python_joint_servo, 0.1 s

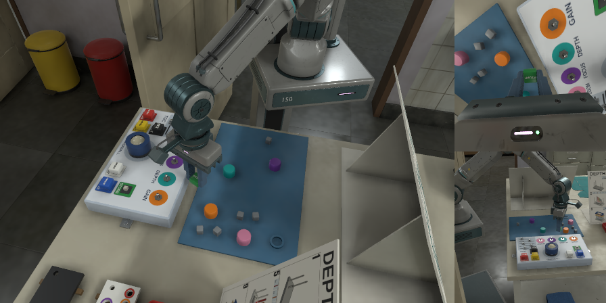R joints 19 45 -35 88 30 57 -17, 487 -383 58, 0 0 -100, -72 -69 0, 24. Torso joints 478. Camera 959 -401 645, -67 12 -73, 17 99 1
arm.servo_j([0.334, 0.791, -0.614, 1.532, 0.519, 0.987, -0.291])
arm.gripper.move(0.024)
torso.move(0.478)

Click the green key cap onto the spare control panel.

arm.servo_j([0.395, 0.869, -0.692, 1.362, 0.573, 1.118, 0.005])
arm.gripper.move(0.000)
